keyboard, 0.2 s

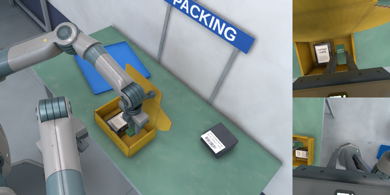R -148 768 342, 5 100 -5, -73 0 -69, 26. L 59 930 588, 10 99 9, 68 0 -73, 34. Base. Camera 1827, 9 77 63, 99 -12 0

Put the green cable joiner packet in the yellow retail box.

L> f32 w1 x2
